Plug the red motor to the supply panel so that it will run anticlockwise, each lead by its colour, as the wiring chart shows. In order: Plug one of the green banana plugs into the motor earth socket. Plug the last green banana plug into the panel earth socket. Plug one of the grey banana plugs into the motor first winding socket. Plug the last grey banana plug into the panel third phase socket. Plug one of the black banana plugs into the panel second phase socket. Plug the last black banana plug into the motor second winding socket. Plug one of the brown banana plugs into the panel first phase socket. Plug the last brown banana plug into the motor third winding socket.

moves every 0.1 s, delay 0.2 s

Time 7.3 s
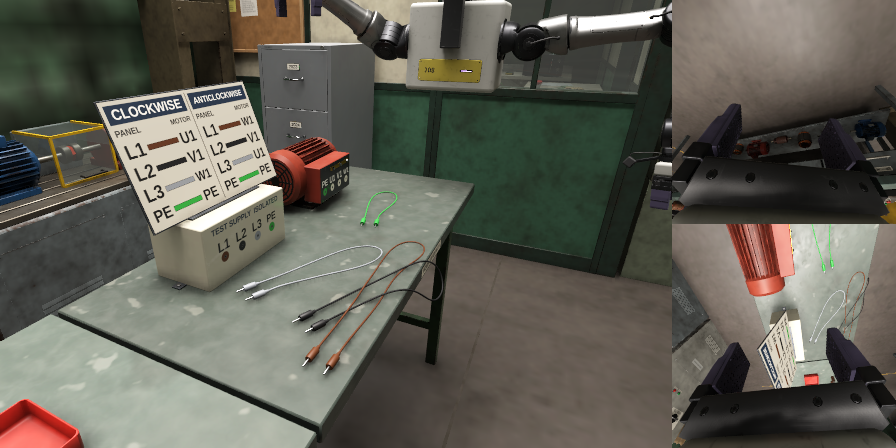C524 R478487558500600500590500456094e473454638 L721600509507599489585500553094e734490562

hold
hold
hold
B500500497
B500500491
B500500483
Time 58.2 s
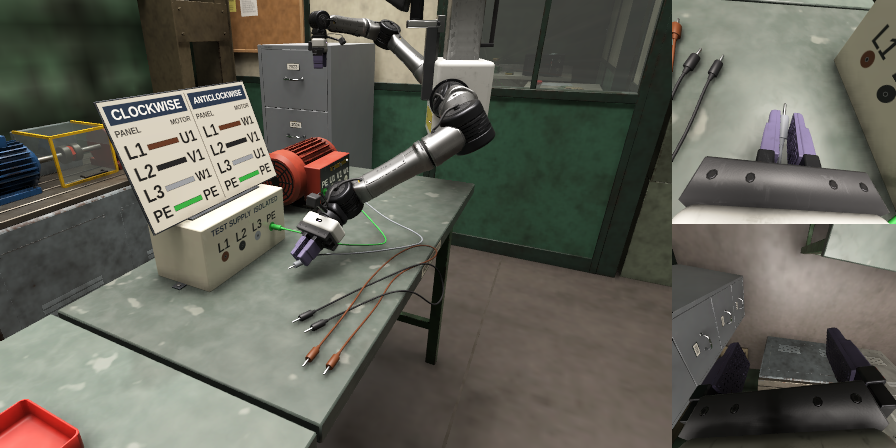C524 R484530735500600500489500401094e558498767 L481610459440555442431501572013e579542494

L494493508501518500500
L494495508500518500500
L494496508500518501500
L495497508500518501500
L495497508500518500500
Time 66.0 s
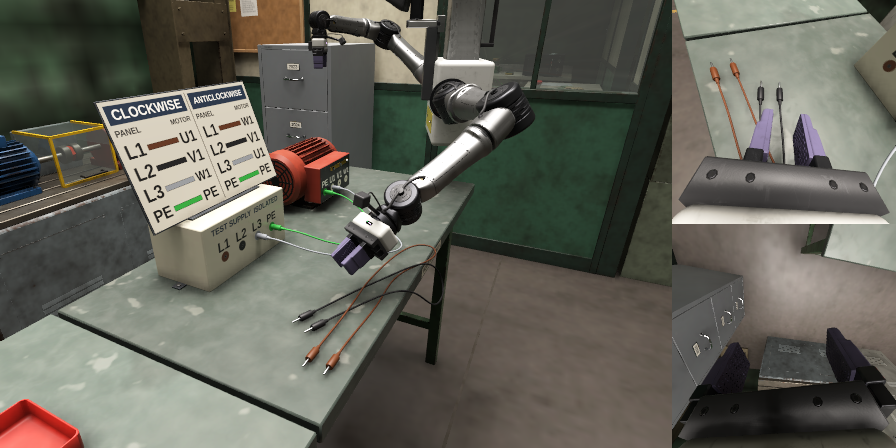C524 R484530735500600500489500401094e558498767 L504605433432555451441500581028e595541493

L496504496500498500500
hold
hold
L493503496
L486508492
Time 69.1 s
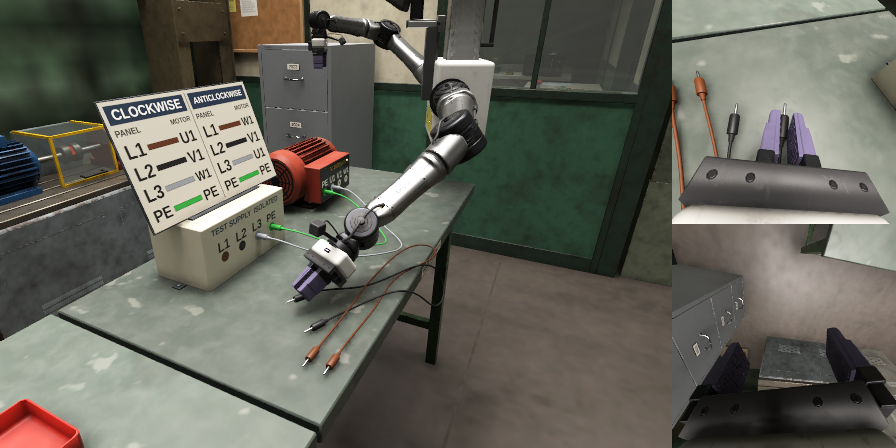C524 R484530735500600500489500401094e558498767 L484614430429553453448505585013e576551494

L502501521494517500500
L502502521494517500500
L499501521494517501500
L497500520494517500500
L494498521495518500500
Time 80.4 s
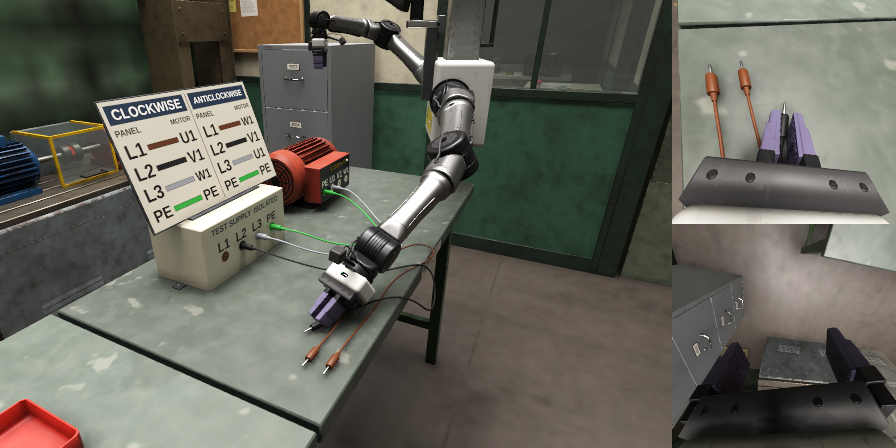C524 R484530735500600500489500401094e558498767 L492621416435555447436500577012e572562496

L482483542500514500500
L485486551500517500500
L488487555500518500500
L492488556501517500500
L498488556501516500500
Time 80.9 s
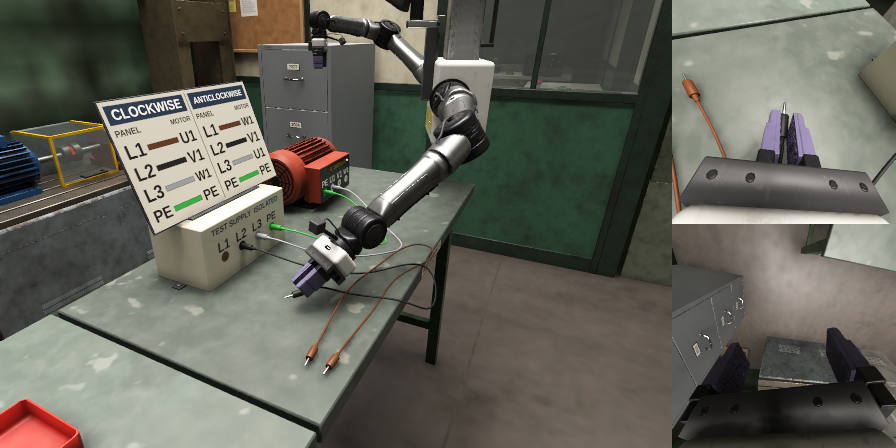C524 R484530735500600500489500401094e558498767 L483613436426555461454500589012e578548494

L504489556501514500500
L508490556500512500500e517471501
L510490555500510500500e513471502
L512489554500509500500e510469504
L514489552500508500500
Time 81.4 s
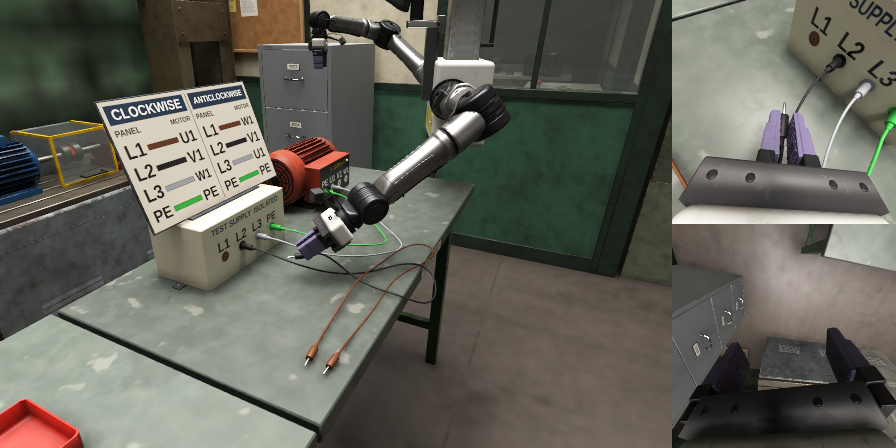C524 R484530735500600500489500401094e558498767 L484607464419555481477500597012e586534494

L515491549500507500500
L515491546500506500500
L513493537
L510495527500502500500
L505497514
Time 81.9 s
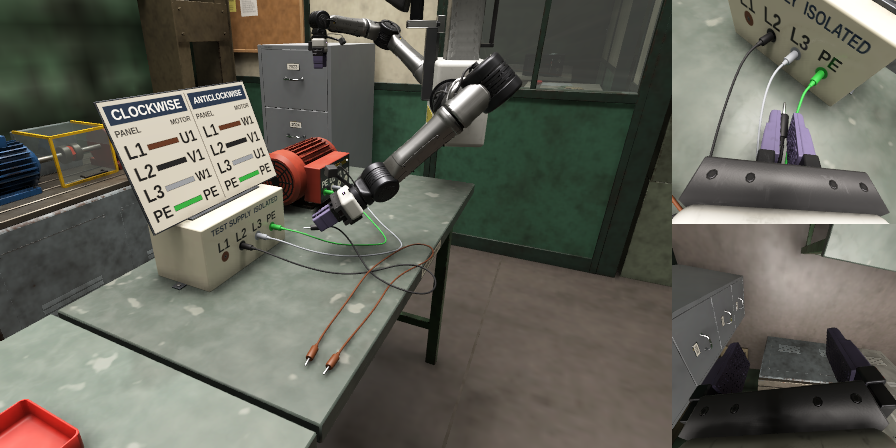C524 R484530735500600500489500401094e558498767 L492602490417555491489500599012e589519497

L502499505
hold
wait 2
R500499500
R500497500e500496500 Le499500499
R500494500e500493500 L500501500e498499498
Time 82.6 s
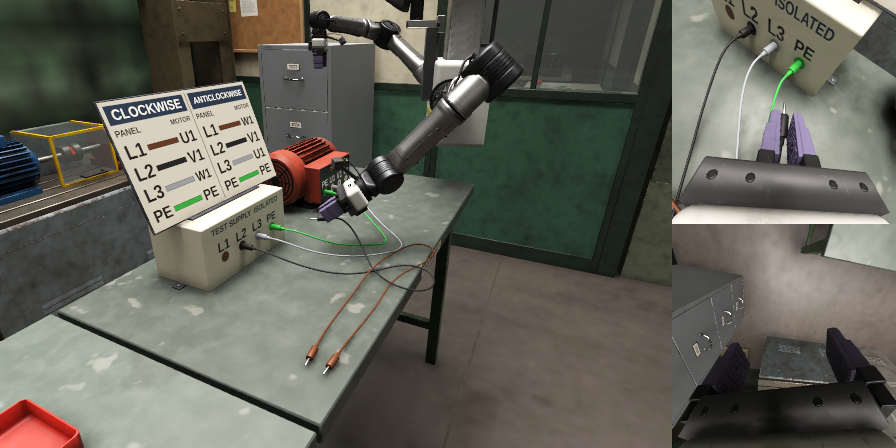C524 R484530735500600500489500401094e558498767 L494602495417554491490500599012e589517497

R500491500e500491500 Le497499498
R500490500e500490500 Le497499497
R500487500e500487500 Le497498497
R500485500e500485500 Le496497497
R500484500e500483500 Le495497497
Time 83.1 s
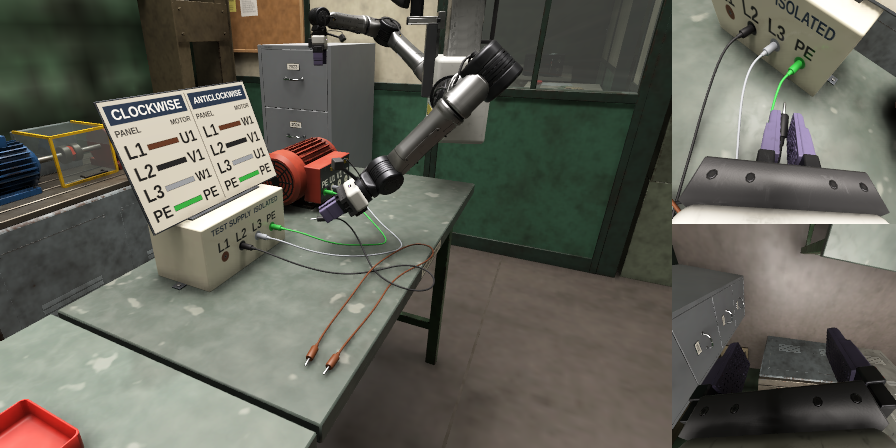C524 R484526735500600500489500401094e558493767 L494602495417554491490500599012e588516496

R500482500e500482500 Le495497496
R500481500e500481500 Le495497497
R500480500e500481500 Le495497497
R500478500e500480500 Le495496497
R500477500e500479500 Le495496497
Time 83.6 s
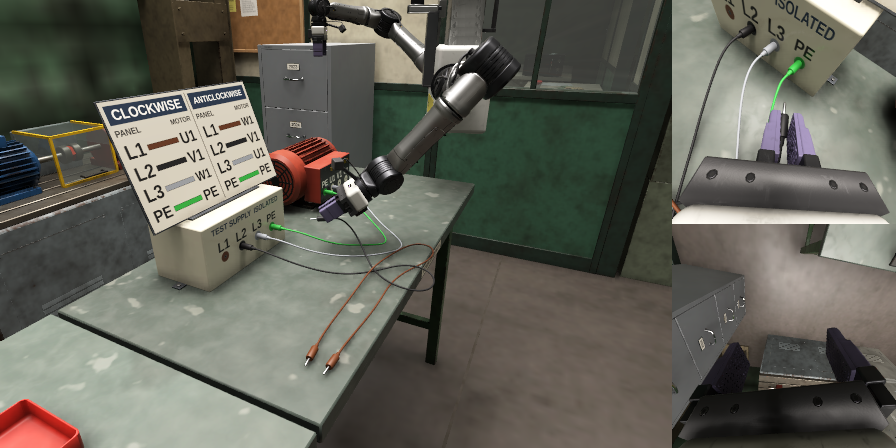C524 R484517735500600500489500401094e558484767 L494602495417554491490500599012e585514495

R500478500e500478500 Le494496498
R500478500e500478500 Le494496498
R500478500e500478500 L500501500e494496499
R500478500e500478500 Le495496499
R500479500e500478500 Le495496499
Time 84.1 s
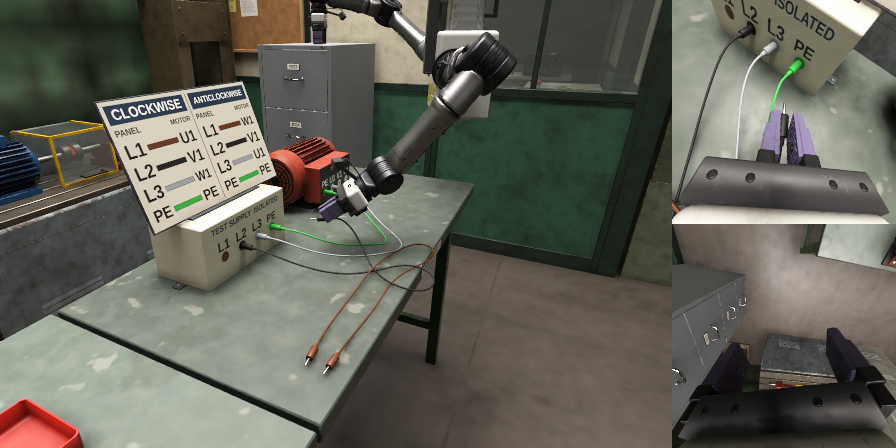C524 R484504735500600500489500401094e558472767 L494602495417554491490500599012e582512493

R500480500e500479500 Le495496500
R500481500e500480500 Le495496500
R500482500e500481501 Le496496500
R500484500e500482501 Le496496501
R500487500e500485500 L500499500e497497501
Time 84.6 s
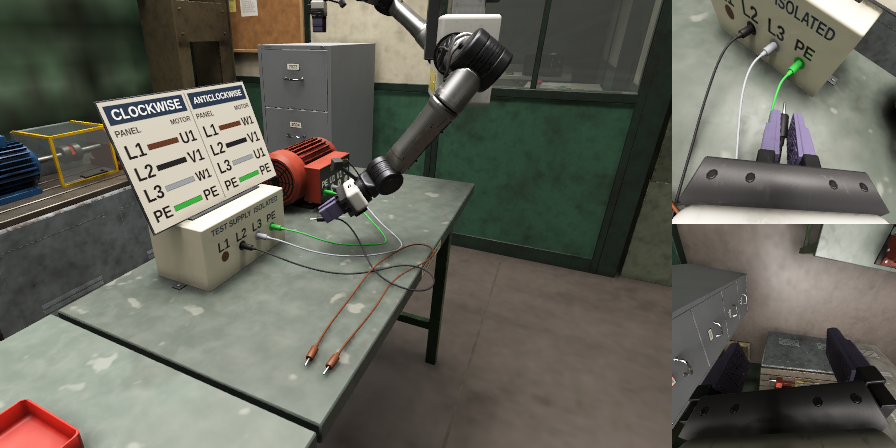C524 R484493735500600500489500401094e558461767 L494602495417554492490500599012e580510493

R500489500e500489500 Le498497501
R500491500e500491500 Le498498501
R500493500e500493500
R500495500e500495500 L500499500
hold
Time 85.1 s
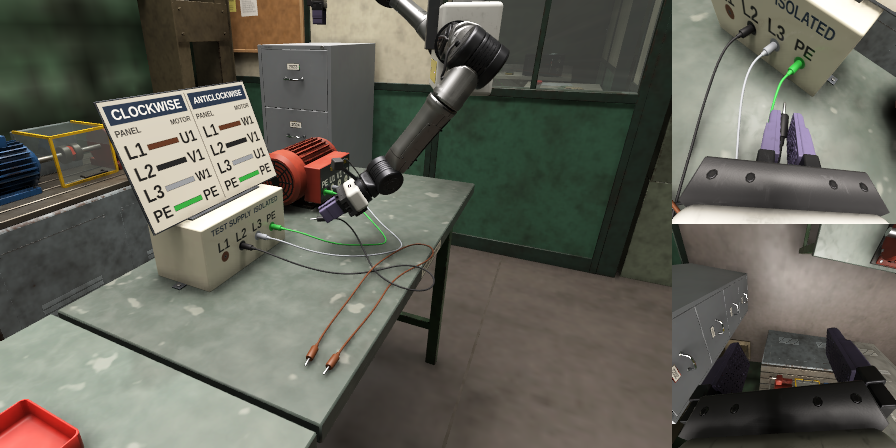C524 R484487735500600500489500401094e558455767 L494602495417554491490500599012e578509494

hold
hold
L503499509500502500500
L507499520500504500500
L511499532500507500500
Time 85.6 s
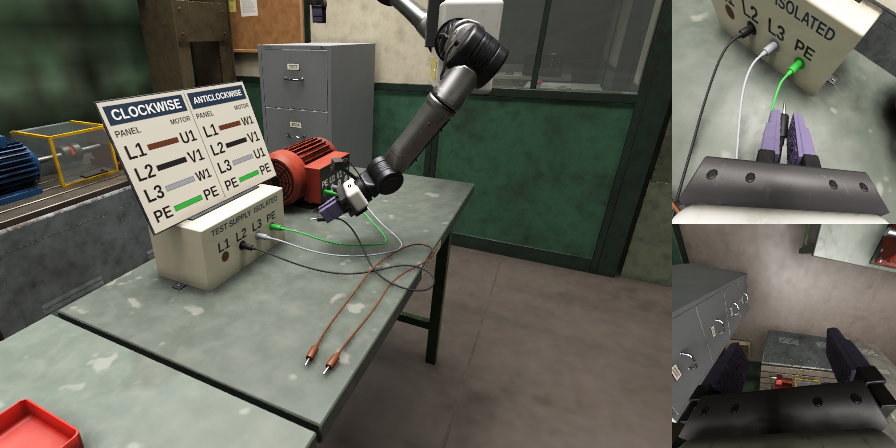C524 R484487735500600500489500401094e558454767 L494602496417554492490500599012e578509494

L514499542500509500500
L516499548500510500500
L517499551501510500500
L518499552501510500500
L518499552500511500500
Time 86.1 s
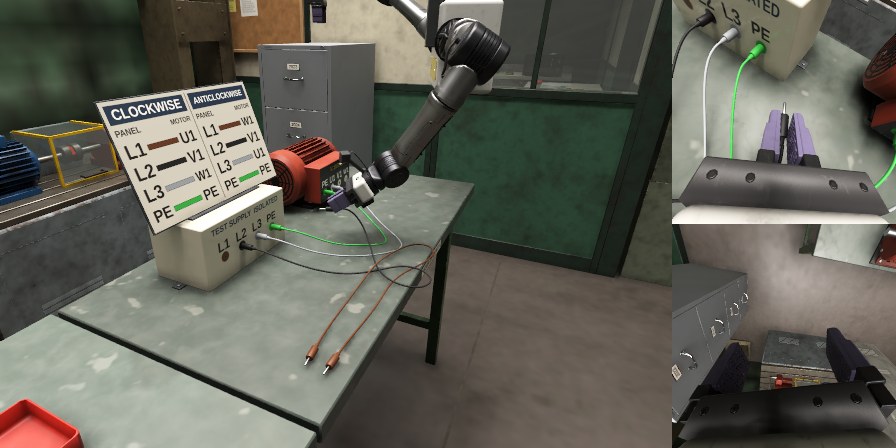C524 R484487735500600500489500401094e558454767 L501601516416554503504500600012e579507494

L518499552500511500500
L518499552500511500500
L518499553500511500500
L518499553500511500500
L517500552501511500500
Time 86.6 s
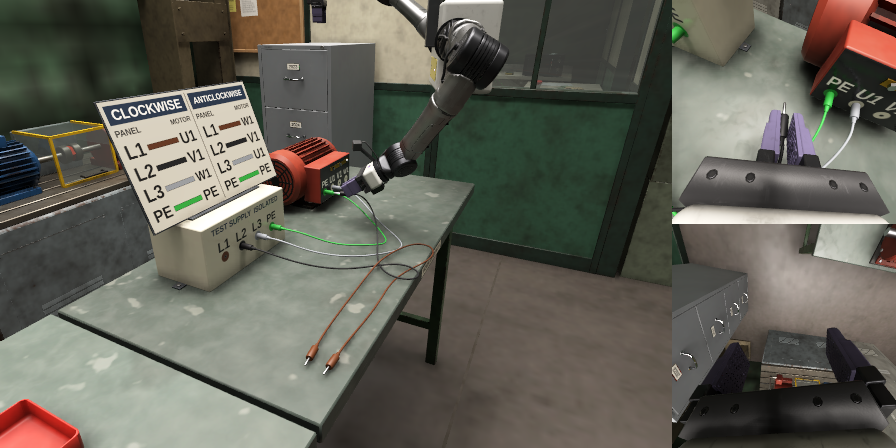C524 R484487735500600500489500401094e558454767 L511601544419555520523500597012e578512494

L516502552501510500500
L511507550500510500500
L505512546500509500500e489534510
L498515534500506500500e489531510
L493515520500503500500
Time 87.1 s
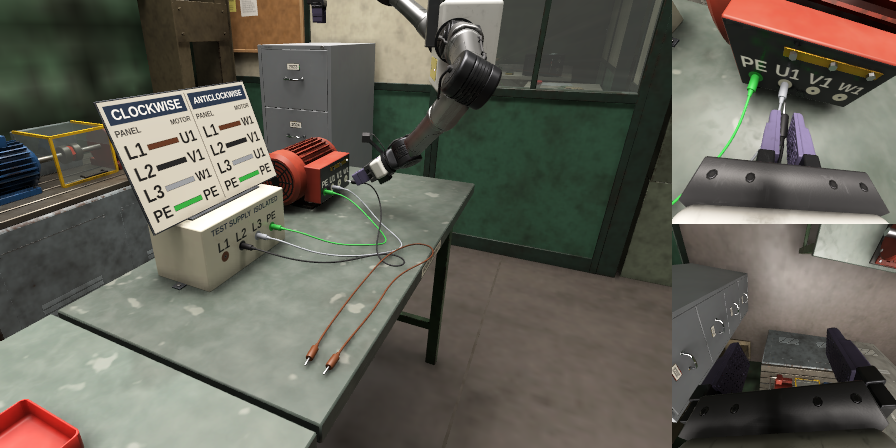C524 R484487735500600500489500401094e558454767 L518603571424555535541500591012e575527497

L495510508
L498503502
hold
hold
L500500500
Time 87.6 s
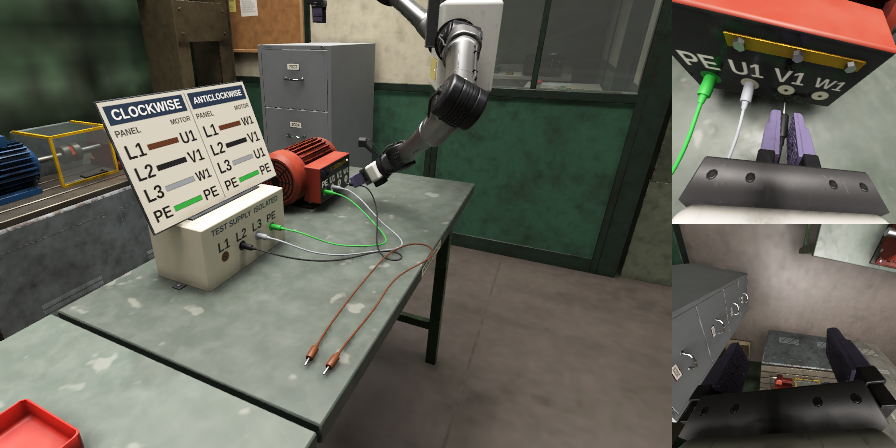C524 R484486735500600500489500401094e558454767 L516607579425554538545500589012e573533500

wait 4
L497501502
L493503503
L491502504
L490500505
L491500504
L492500504
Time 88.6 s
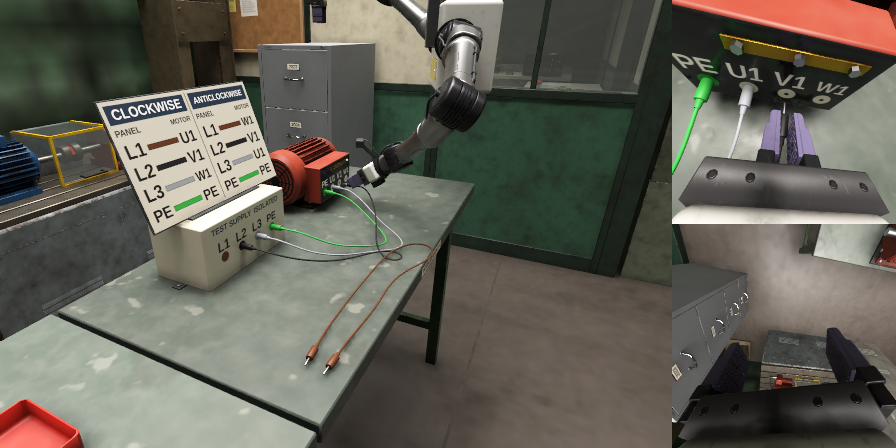C524 R484486735500600500489500401094e558454767 L514608580425554538545500589012e572535501

L494500503
L494499503
L495499502
hold
L495498502
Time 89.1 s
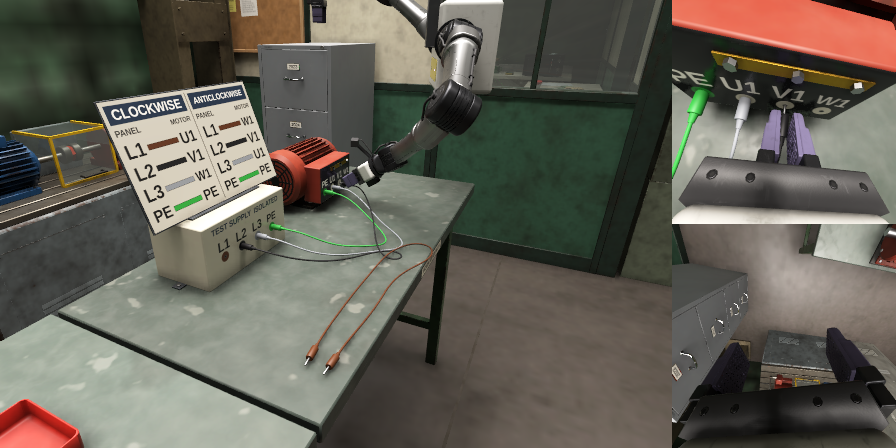C524 R484487735500600500489500401094e558454767 L511608581425555538545500589012e570537502

L494498502
L494498503
L495499503
L494498503501500501500
L490497505
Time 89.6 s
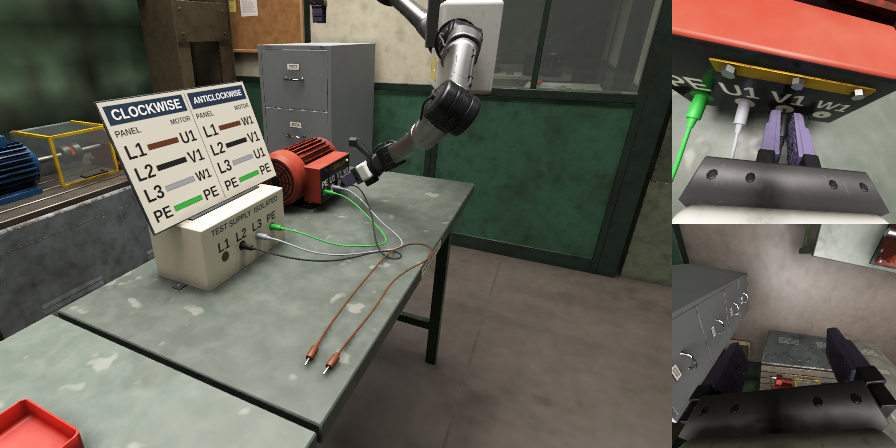C524 R484487735500600500489500401094e558454767 L509608582425555537545500589012e570537502

L487497506501500502500
L486497507501500503500
L487497507
hold
hold
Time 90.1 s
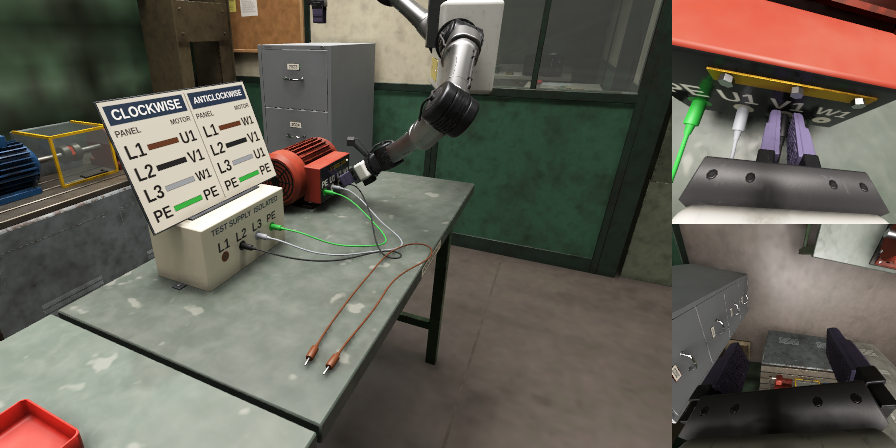C524 R485487734500600500489500401094e558454767 L508608583425555538545500589012e568538503

hold
L494499503501500501500
L498500501
L500500500
L502500499500500500500
L502500499
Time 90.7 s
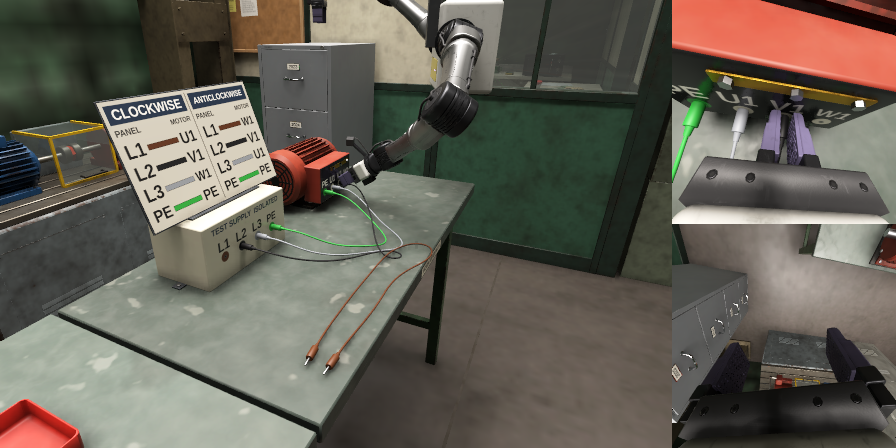C524 R484487735500600500489500401094e558454767 L508608583425555538545499589012e569538503

L502500499500500500500
hold
hold
L501500500
hold
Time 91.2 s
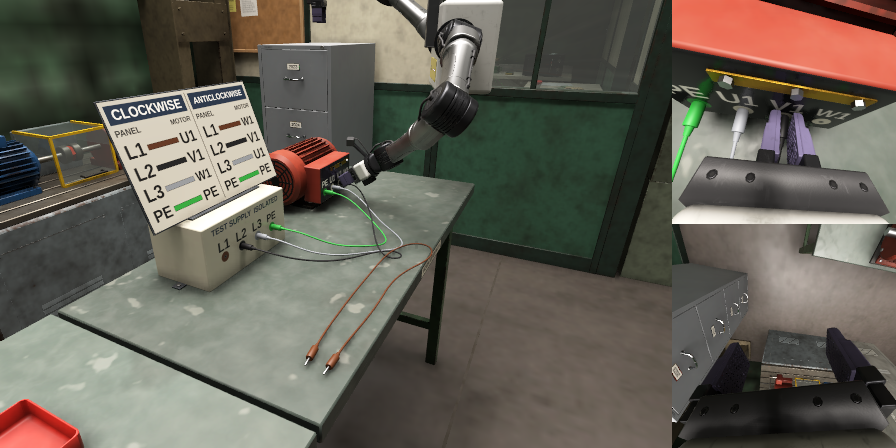C524 R484486735500600500489500401094e558454767 L508608583425554538545499589012e569538502

hold
L501500499
L501500499500500500516
hold
hold
hold
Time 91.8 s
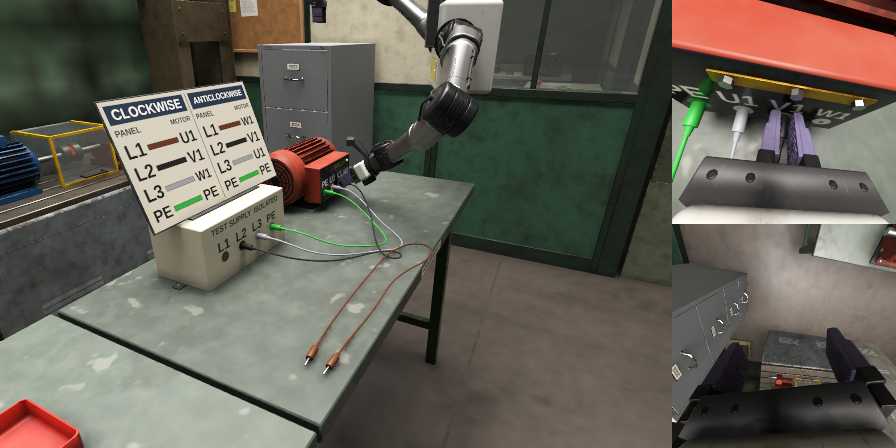C524 R484486735500600500489500401094e558454767 L508608583425554538545499589017e569538502

hold
hold
hold
L502492497500499500500
L505483491499498499500
L506477477498494497500
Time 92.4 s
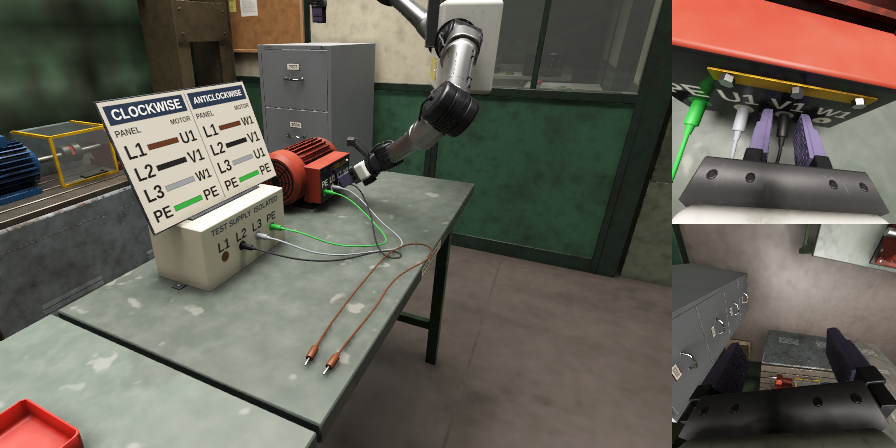C524 R484486735500600500489500401094e558454767 L508608583425555538545499589028e569537502

L504477462498489494500
L501482452498486493500
L499490448497484492479
L498496447497483491500
L497500446498483490500
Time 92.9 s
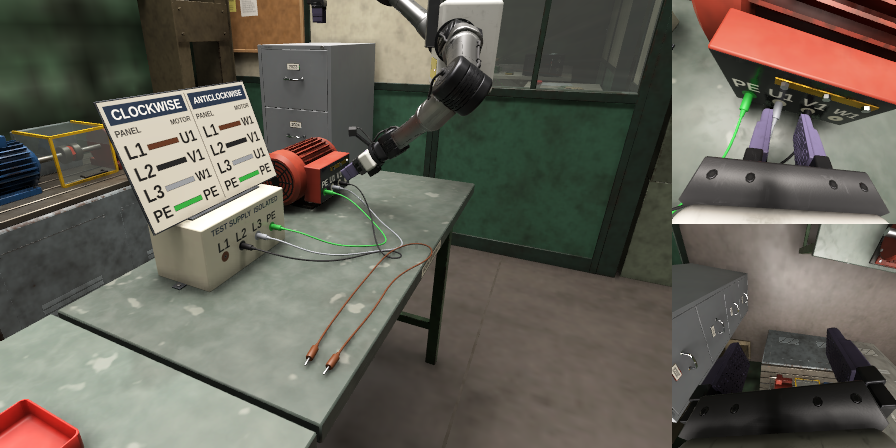C524 R484487735500600500489500401094e558454767 L510597565425562523529499596028e575518496

L497502446499483490500
L498503448499483491500
L501504451500482491500
L504504454501482491500
L507504456501483491500
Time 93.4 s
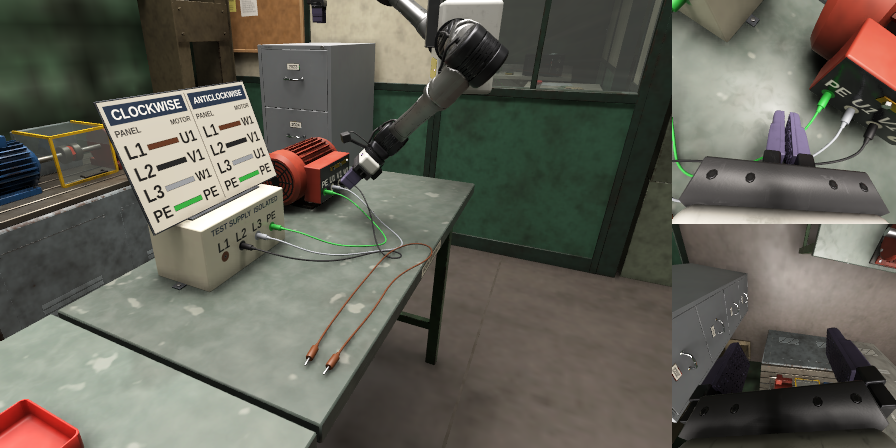C524 R484486735500600500489500401094e558454767 L509598537434575498497500600005e579506494

L510504458501483490500
L514504462502483490500
L517504466503483491500
L520504468503483491500
L523503470504483491500
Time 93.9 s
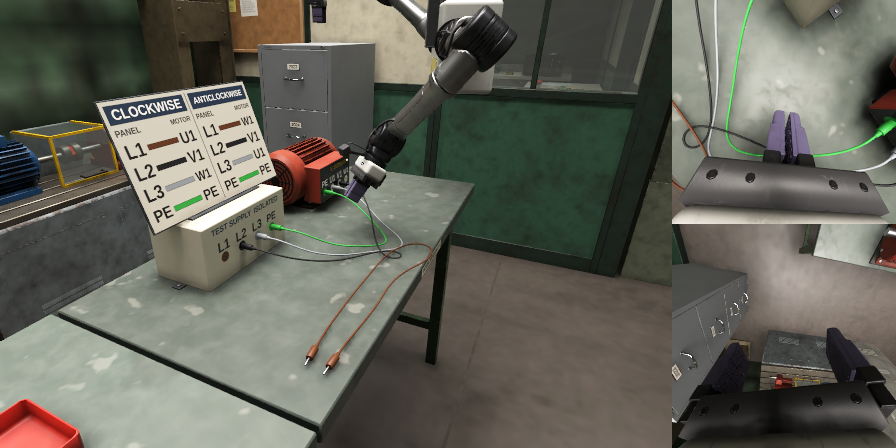C524 R484486735500600500489500401094e558454767 L514600515451585483466499594005e581498493

L526503473504483492500
L529504476505482492500
L532504479505482492500e506489501
L534504481506483493500e507488501
L534504482506483493500e506487501
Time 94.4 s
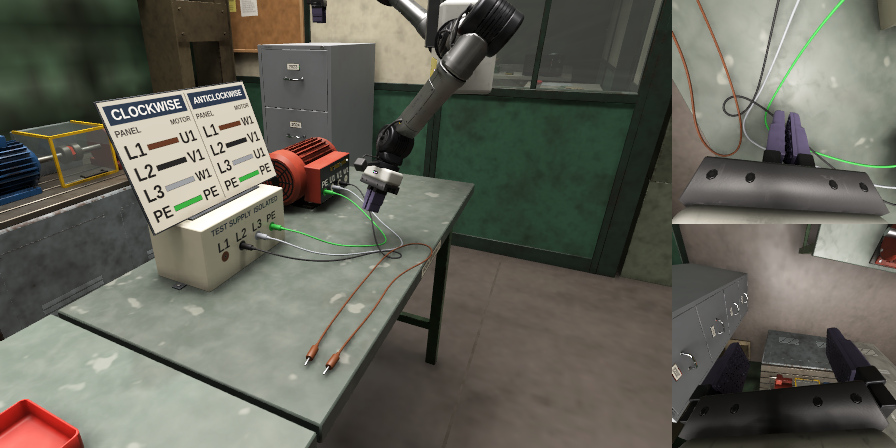C524 R484486735500600500489500401094e558455767 L528602500471593478437500578005e584491494

L535505482507483493500
L533506484507483494500
L532508484507484495500
L526511487506487496500
L519513490504491497500
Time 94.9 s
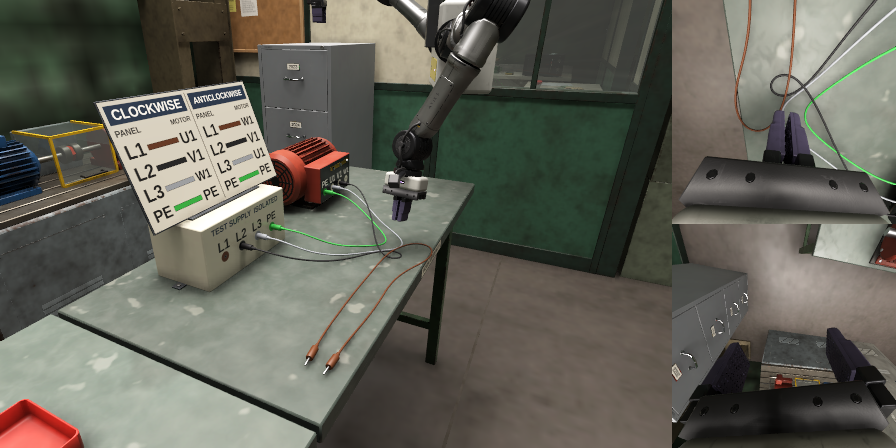C524 R484487735500600500489500401094e558454767 L546605491489598483416500555005e585485494

L511511495502495498500
L504505499501498500500
hold
hold
hold
